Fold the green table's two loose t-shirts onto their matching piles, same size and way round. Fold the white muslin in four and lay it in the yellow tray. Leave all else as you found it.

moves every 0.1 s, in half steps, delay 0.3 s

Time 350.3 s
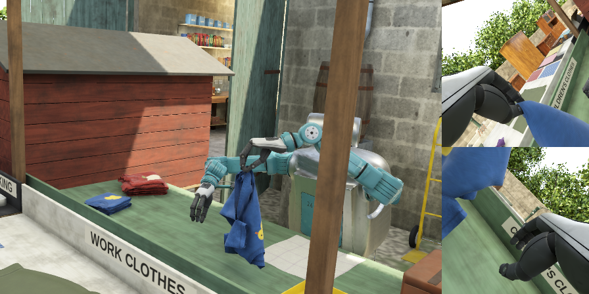C512 R487649631485592463467460415041t515519624i521574625m504575625e501629741 L522589591452587495587549509000t513458623i521446626m504448624e628597586

R495494528503500497500t500499500 L514488501501482496500e507482506
R495496528505500497500t500500499 L515494499501478494500e506478508
R496496526504500499500t500500499 L516496500503476495500
R495494528504500499500 L520494501503476497500
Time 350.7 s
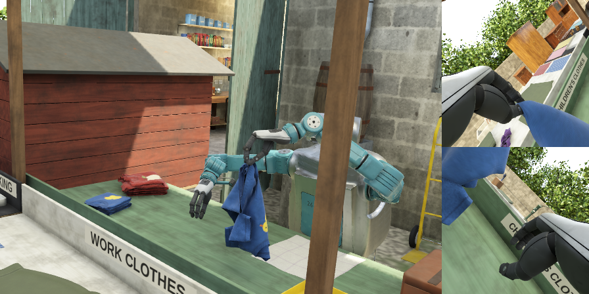C512 R485648637486593465466462414040t515519625i521574625m504574625e501627746 L525584591454588490586547519000t513458623i521446626m504448624e629591587

R497494528 L525494498503476497500
R497494528502500499500 L527494498503476495500
R495494528504500499500t500504500i500497500m500499500 L532496497503476495500
R495494528504500499500t500501500i500499500 L533496498503476495500
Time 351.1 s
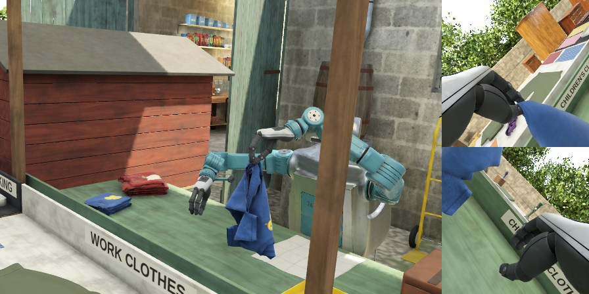C512 R485647644487594468466465413040t515519624i521574625m504574625e501625751 L529583591459590484583544535000t513458623i521446626m504448624e630587589

R496494526502500499500t500503500i500498500m500499500 L536498497503476495500
R495494528502500499500t500499500i500501500 L538496497503476495500
R495494528504500499500 L542498498503476495500
R495494528504500499500 L544498496503476495500
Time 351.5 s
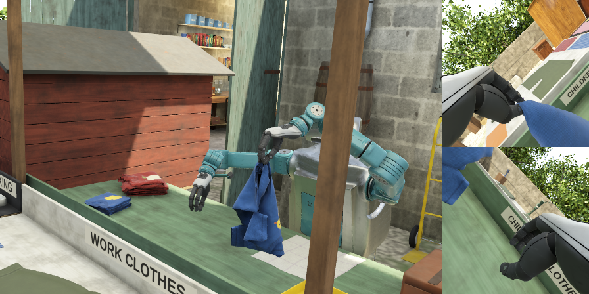C512 R484646650488595470466467412037t515521624i521573625m504574625e502624756 L536582590465592480577540551000t513458623i521446626m504448624e632583590

R497494528504500499500 L547498495503476495500
R495494528502500499500 L548498495503476495500
R496494526502500499500 L550498496501476494500e524482504
R495496528505500497500 L553498495503476495500
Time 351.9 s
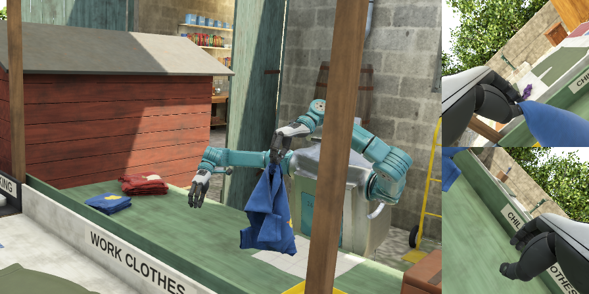C512 R483644656489595472465470411038t515520624i521574625m504573625e503623760 L546582589473593477567536564000t513458623i521446626m504448624e635580590

R495496528 L555498493503476497500
R496496526502500499500 L553500495503476497500
R498498516502500499500 L533500498
L511498499500496498500
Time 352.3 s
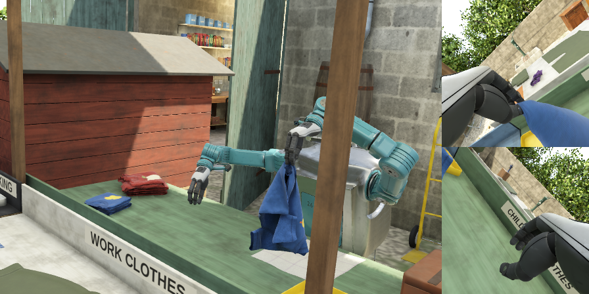C512 R482643662490596475465473410038t515520624i521574625m504573625e505621765 L557581588480595474556533576000t513458623i521446626m504448624e640577591

hold
hold
L500500502
hold
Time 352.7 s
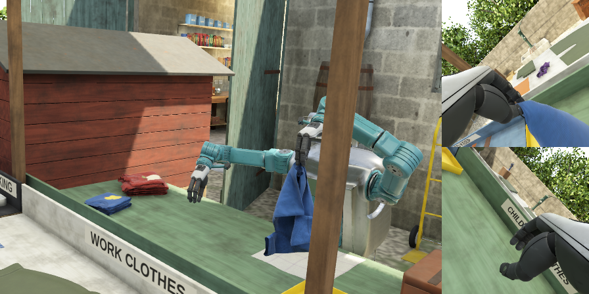C512 R482643665491597476465474410038t515520624i521574625m504573625e506621767 L563581587483595473549531581000t513458623i521446626m504448624e643576590

B500499500
B499494500
B497486500
B495476500
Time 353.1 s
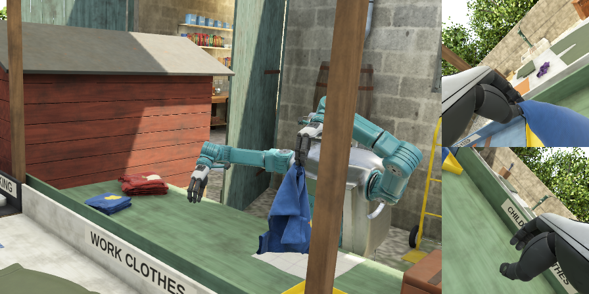C512 R482643665491597476465474410038t515520624i521574625m504573625e506621767 L563581587484595473549531581000t513458623i521446626m504448624e642576591

B493467499
R500500502 B491458499
B490451500
B489446500
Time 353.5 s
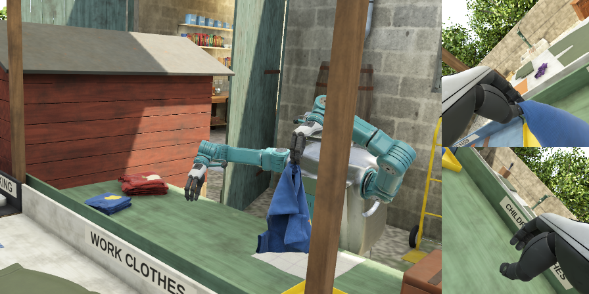C512 R478643671491597476465474410038t515520624i521574625m504573625e503621772 L559581594483595474550531581000t513458623i521446626m504448624e639576596

B488442500
B487438500
B487435499
B486435499
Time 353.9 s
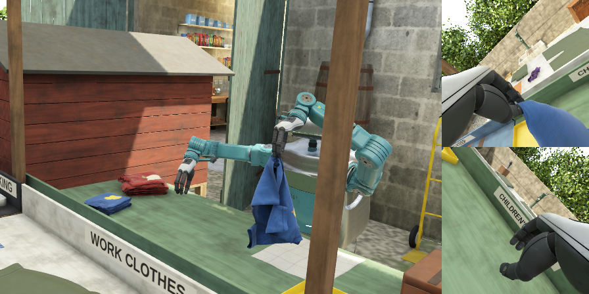C512 R465643691491597476465474410038t515520624i521574625m504573625e491621791 L546581613484595474550531581000t513458623i521446626m504448624e628576614

B486436500
B487438500
B488441500
B489446499
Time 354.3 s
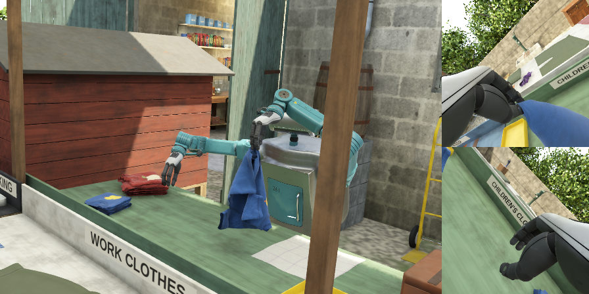C512 R449643716491597476464474410038t515520624i521574625m504573625e476621816 L530581639484595473550531581000t513458623i521446626m504448624e612576639

B490452499
B492458500
B493466500
B495475500
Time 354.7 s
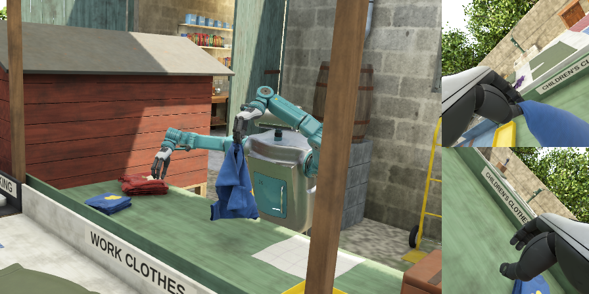C512 R435643739491597476464474410038t515520624i521574625m504573625e461621839 L516581661484595473550531581000t513458623i521446626m504448624e597576662

B497485500
B499494500
hold
hold
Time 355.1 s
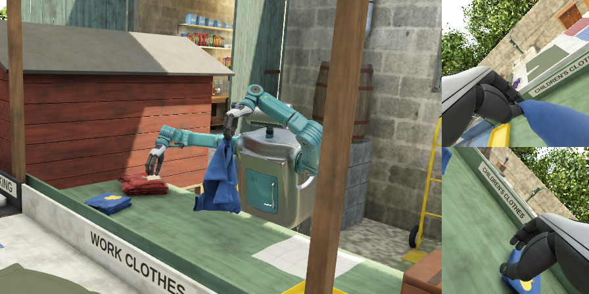C512 R428643751491597476464474410038t515520624i521574625m504573625e453621853 L508581673484595473550531581000t513458623i521446626m504448624e588576675

hold
hold
hold
hold
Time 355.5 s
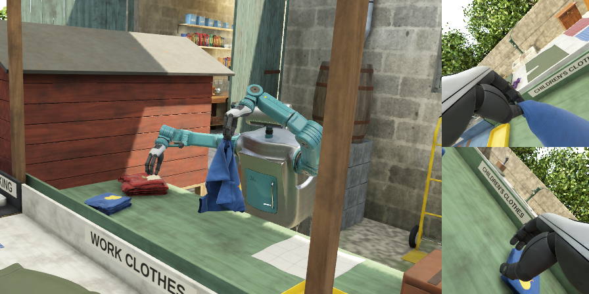C512 R427643751491597476464474410038t515520624i521574625m504573625e452621854 L508581673483595473550531581000t513458623i521446626m504448624e588576676

hold
hold
hold
hold
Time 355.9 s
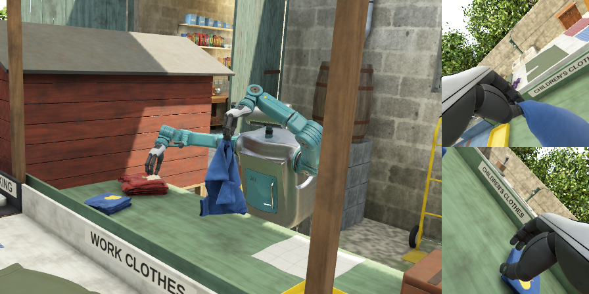C512 R427643751491597476464474410038t515520624i521574625m504573625e452621854 L508581673483595473550531581000t513458623i521446626m504448624e588576676

hold
hold
hold
hold
